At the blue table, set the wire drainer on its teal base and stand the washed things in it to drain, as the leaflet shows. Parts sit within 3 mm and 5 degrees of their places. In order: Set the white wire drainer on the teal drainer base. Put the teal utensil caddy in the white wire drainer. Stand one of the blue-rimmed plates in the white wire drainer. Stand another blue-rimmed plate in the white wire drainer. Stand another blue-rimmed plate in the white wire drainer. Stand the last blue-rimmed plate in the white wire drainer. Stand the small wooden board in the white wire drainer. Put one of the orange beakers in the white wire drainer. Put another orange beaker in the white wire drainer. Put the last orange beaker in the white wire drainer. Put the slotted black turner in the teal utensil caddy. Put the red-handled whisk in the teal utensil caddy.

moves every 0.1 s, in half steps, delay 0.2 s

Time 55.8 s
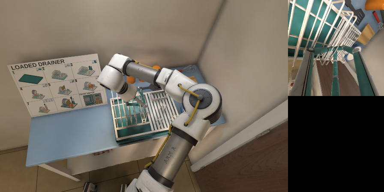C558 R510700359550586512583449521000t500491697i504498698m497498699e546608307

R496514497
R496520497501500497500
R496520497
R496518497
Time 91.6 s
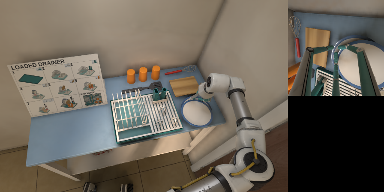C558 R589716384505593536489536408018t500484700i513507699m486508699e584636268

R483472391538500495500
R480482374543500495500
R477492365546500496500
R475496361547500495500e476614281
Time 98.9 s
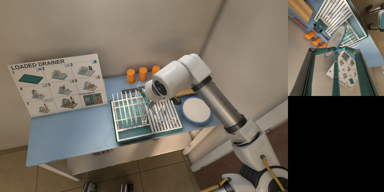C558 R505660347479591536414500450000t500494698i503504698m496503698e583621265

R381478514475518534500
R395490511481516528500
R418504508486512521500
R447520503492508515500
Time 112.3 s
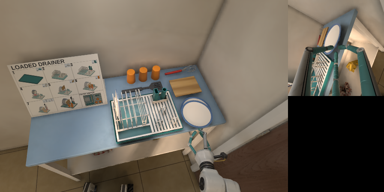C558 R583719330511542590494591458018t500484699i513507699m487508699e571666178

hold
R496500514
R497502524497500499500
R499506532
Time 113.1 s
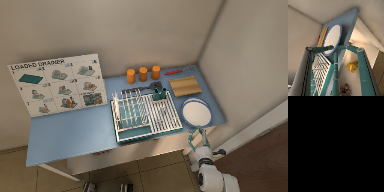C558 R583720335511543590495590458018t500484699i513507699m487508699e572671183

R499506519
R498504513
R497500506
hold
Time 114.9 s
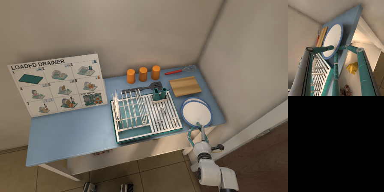C558 R584722340512543590495590457012t500487699i510506699m490506699e574674187

Ri496498500m504497500
Rt500504500i496498500m504498500
Rt500499500i496497500m501500500
Ri496497500
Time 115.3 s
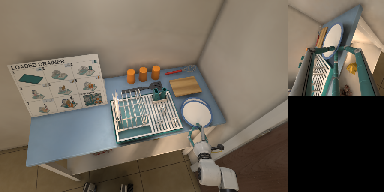C558 R584722340512543590495590457004t500489699i505504700m494504700e574674187

Rt500507498i493495497m508495497
Rt500520492i479487488m524486488
Rt500530486i466480478m536479478
Rt500531484i463478475m539478475
R496488500t500530486i464478476m538478476
R496474500499502503500
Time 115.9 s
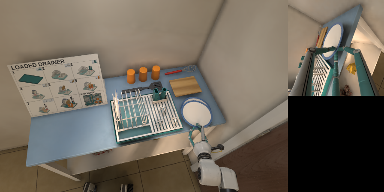C558 R584722340512543590495590458000t500493698i503503699m496503699e574674187

R494444501493504508500
R488410502487510518500
R476382506480516527500
R461366507475520534500e534478550
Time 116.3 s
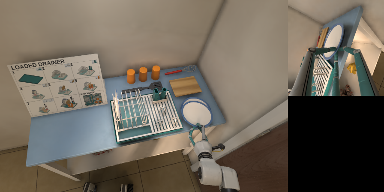C558 R584717340512545589491589456000t500494697i503503698m496503699e574673187

R442364511473522535500
R424372511472522537500
R407384513471524538500
R395396516471524538500e553430628
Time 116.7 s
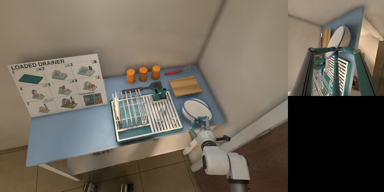C558 R577698341511559580470579446000t500493698i503503698m496503699e581667198

R385406519471524538500e547424634
R379416520471522538500e537418637
R376422519471522538500
R372430519471522538500
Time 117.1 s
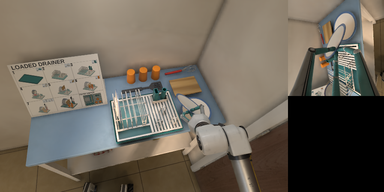C558 R560682343506574567446559440000t500493698i503503698m496503699e590654220

R372432519471524538500
R370436520471524538500e490418621
R369440518471522538500e483422611
R370444520471522538500e475424602
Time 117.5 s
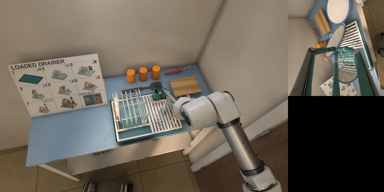C558 R538671345496585553428534440000t500493698i503503698m496503699e590639243

R369448518472522540500
R369450518472524540500
R369454518473524539500
R367458519473522539500
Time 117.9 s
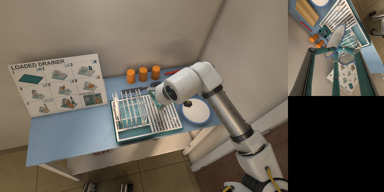C558 R516663348482590539415506447000t500493698i502503698m496503699e585626261

R375470517474520537500
R388482515478518530500e469480557
R413500511484514525500e480492538
R442518506491508516500e492502518
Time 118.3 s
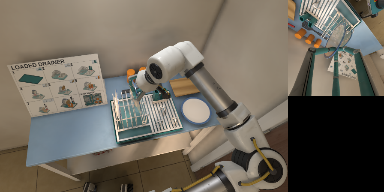C558 R493657350467590527411480460000t500494698i502503698m496503699e578620275

R469524501494504510500
hold
hold
hold
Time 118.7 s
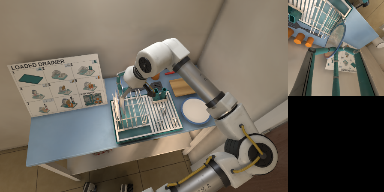C558 R483660351461589523411469466000t500494698i502503698m496503699e576619278

hold
hold
R497498499
hold
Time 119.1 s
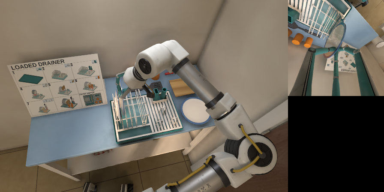C558 R483660351460589523411469466000t500494698i502503698m496503699e576620278

R499498498
hold
R498498496
hold
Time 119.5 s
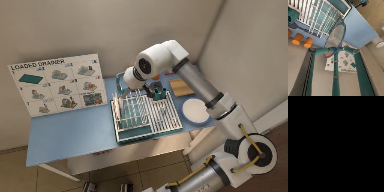C558 R483660351460589523411469466000t500494698i502503698m496503699e576620278

hold
hold
R495498498501498497500
R491500500502496495500
R488500502502494492500
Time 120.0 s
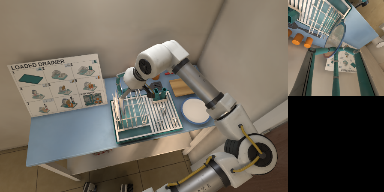C558 R483660351460589523411469466000t500494698i502503698m496503699e576620278

R488502502502494492500
R491512500
R496524500
R500540500
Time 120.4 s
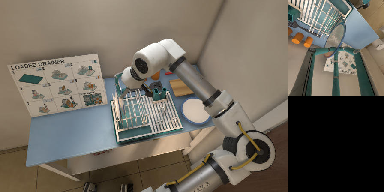C558 R482661352463590523411473463000t500494698i502503698m496503699e574618281

R504548500
R506552499501500502500
R505552497500500504500
R504550498
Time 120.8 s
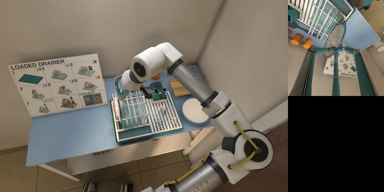C558 R482668352463590523411473462000t500494698i502503698m496503699e576622280

R501550497498500505500
R497544499
R496536497
R496526497
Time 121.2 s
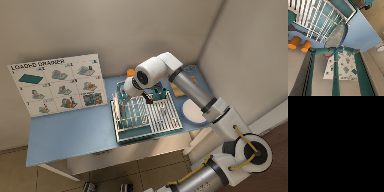C558 R483677352461589522412471463000t500494698i502503698m496503699e578626279

R496518497
R498512496
R498510496
hold
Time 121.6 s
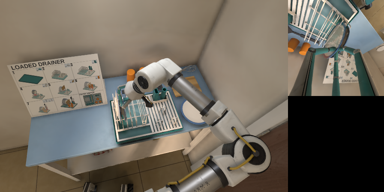C558 R483682352461589522412470463000t500494698i502503698m496503699e578628279

hold
hold
hold
hold
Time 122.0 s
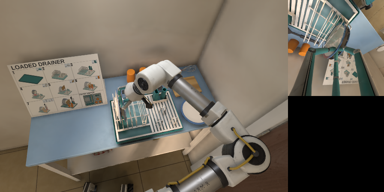C558 R483683352460589522412470463000t500492698i503504699m495503699e578629279

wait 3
Rt500515494i481488490m520488490
Rt500499500i500500501m500500501
Ri501500500m499500500
Rt500499500i501501500m499501500
Rt500499500i501500499m499500499
Rt500498499i502501499m499501499
Rt500497499i503501499m498501499
hold
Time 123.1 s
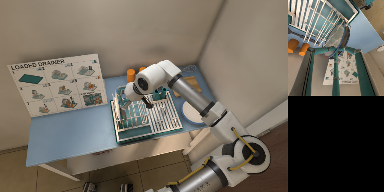C558 R483683352460589522412470463005t500490698i505505699m493504699e578629279

Rt500498501i505502501m496502501
hold
Rt500499502i504501501
hold
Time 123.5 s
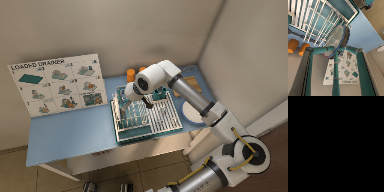C558 R483683352460589522412470463013t500487698i510507699m489506699e578629279

Rt500499501m499501500
Ri501500500
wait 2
R502478492502498499500
R509460486503496496500
R525450487503492494500e508486477
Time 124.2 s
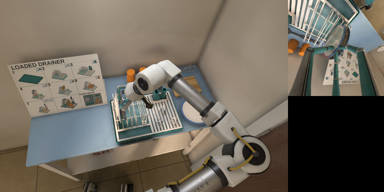C558 R483683352460589522412470462016t500486699i512507699m488507700e578628278

R543456495504488491500t500499500i501500500m499500500
R570470512504482486500
R594488527507476483500
R610502536507472480500
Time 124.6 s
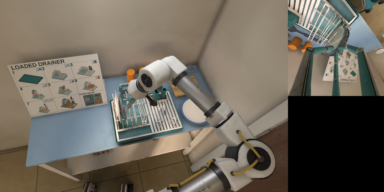C558 R490676351463590522414475456017t500485699i513507699m487508700e580627275

R620516542508470477500
R622524546510468476500e509512484
R621530548509468475500
R621532548511468474500
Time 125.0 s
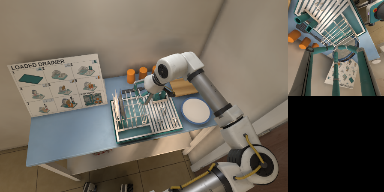C558 R510678359470593520420487441017t500485699i513507699m487508700e581629273

R619534548511470474500
R619536548512470476500
R617538549510470476500
R618538550510468476500
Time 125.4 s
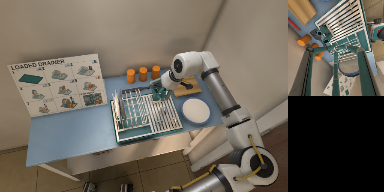C558 R531684367479595521432502427017t500485699i513507699m487508700e582631272

R618540550509468475500e498508505
R615542549512468476500e498506505
R616542547512468476500
R614546548512470476500
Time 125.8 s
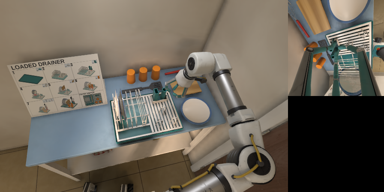C558 R552692377488596523448514416017t500485699i513507699m487508700e582632273

R614548548511470474500
R614552548511470474500
R610554545512468476500
R602560543510470476500
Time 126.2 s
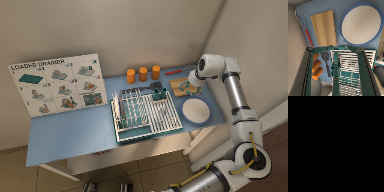C558 R572700386496596528466525409017t500485699i513507699m487508700e581635276

R590566536509474479500
R563566525507480483500
R537560514507486487500
R514538506
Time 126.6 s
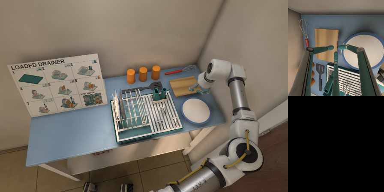C558 R588711393502595532484532407017t500485699i513507699m487508700e579639280

hold
hold
R496498497
hold
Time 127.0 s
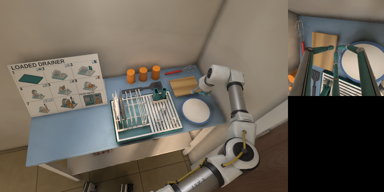C558 R591716394504594534488534407017t500485699i513507699m487508700e579641280

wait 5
R496494497
hold
hold
hold
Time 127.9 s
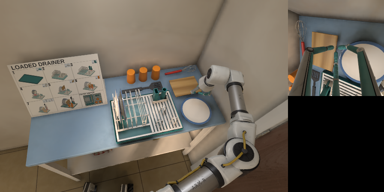C558 R591717394504594534488534407017t500485699i513507699m487508700e579641280

R496512497
R496526497
R498534496
R497530495
R496516488
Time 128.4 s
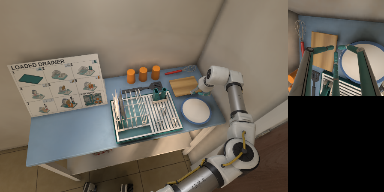C558 R590719394504594534488534407017t500485699i513507699m487508700e579642280

R494506480
R494500476
R495498473
R495498473
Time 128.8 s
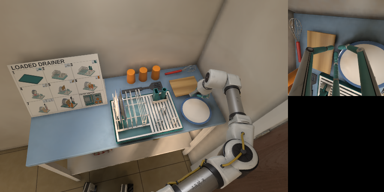C558 R590723392504594534488534407017t500485699i513507699m487508700e580643278

R495498473
R495498473
R495500473
R493500474
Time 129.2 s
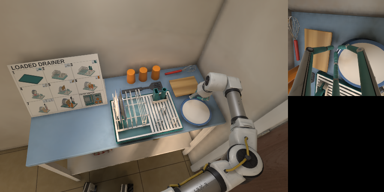C558 R590723388504594534488535407017t500485699i513507699m487507700e582643274

R494498476
R496494484
R498488492i500501501m500501500e500494500
R497472490504500500500
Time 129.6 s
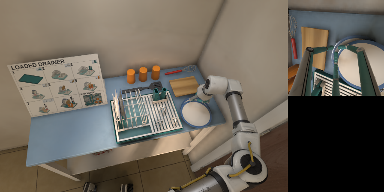C558 R589723384504594534488535407017t500485699i513507699m487507700e584643270

R496456480511500499500i500501500
R491452450521500498500
R488458422529500496500
R484472393538500495500
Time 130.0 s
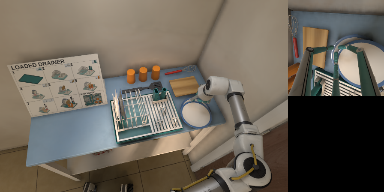C558 R589719383505593537488538408018t500485700i513508700m487508700e586642264

R480482374543500495500
R478492362545500494500e503542285
R476496358547500495500e481548283
R474502359547498495500e461548287
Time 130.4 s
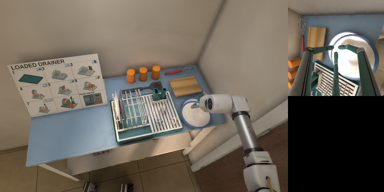C558 R588714367508582557489557419018t500485699i513508699m487508700e591647232

R474508362547498495500e441546293
R474512367545498494500e428540307
R475518377543498495500e419530332
R479522402535500497500e431514376
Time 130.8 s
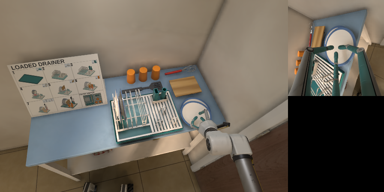C558 R585714345510563577492577437018t500485699i513508699m487508700e583655197

R485526431528500497500e451504422
R490532469520500499500e478508467
R494534497513498500500
R496526509
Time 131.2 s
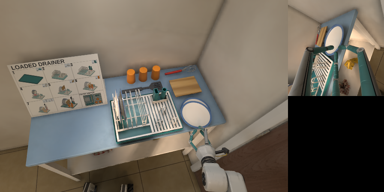C558 R583717329511547588494588454018t500485699i513508699m487508700e573659179

R498514508504500498500
R496504505
hold
hold
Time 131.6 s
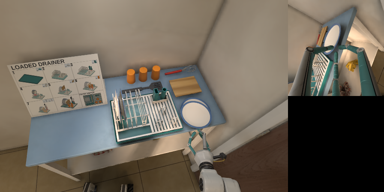C558 R583721330511542590495591458018t500485699i513508699m487508700e572663179

hold
hold
hold
R495502512
R496506522
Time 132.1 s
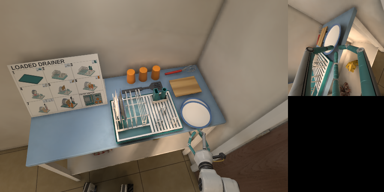C558 R583721330512542590495591458018t500485699i513508699m487508700e572663179

R498508530
R499510532
R500510530
R500508530
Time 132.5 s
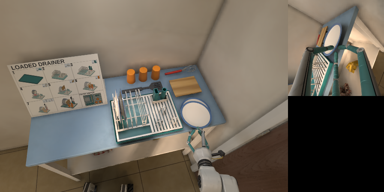C558 R583722334512542590495591458018t500485699i513508699m487508700e573668183

R500508525
R501506518
R498504510
hold
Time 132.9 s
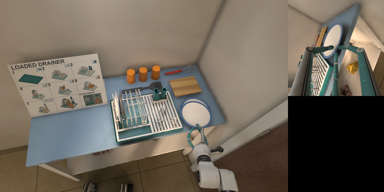C558 R583724339512542590495591458018t500485699i513508699m487508700e575671187

hold
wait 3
R496498502
hold
hold
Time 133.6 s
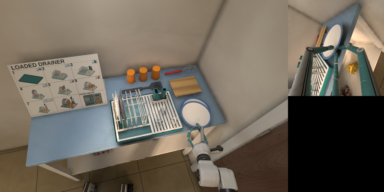C558 R583724339512542590495591458018t500485699i513508699m487508700e575672187

R496498500
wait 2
Rt500505500i496497500m504497500
hold
Rt500505500i496497500m504497500
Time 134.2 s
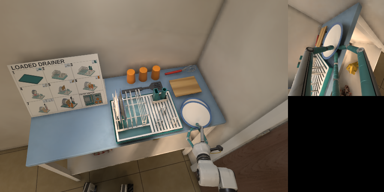C558 R583725340512542590495591458016t500486699i512508699m488507700e575672187

Rt500505500i496498500m505497500
Rt500500499i496498500m505498500
Rt500499500i496498500m505497500
Ri496497500m504497500
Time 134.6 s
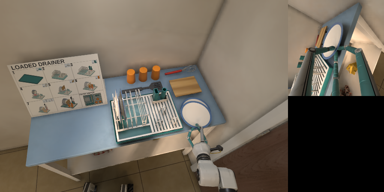C558 R583724340512542590495591458005t500490700i507504700m494504700e575672187

Rt500501500i498499499m502498499
Rt500514495i484491493m516491492
Rt500525489i471483483m530483482
Rt500532484i462478475m539478474
Rt500530485m538478475
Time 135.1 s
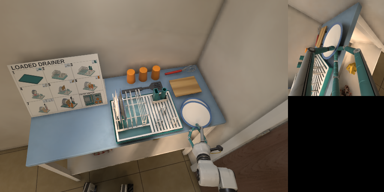C558 R583725340512542590495591458000t500491699i505502699m496502699e575672187

R496490500498500501500
R496476500497500504500t500529487
R494446501494504510500
R490412503487510518500
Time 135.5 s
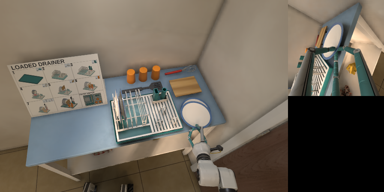C558 R583724340511543590494590458000t500493697i504503698m497502699e575671188

R480384506480516527500t500529486
R466370509474520532500e527482538
R448368510471522536500e538474562
R431372512472524537500e545466580
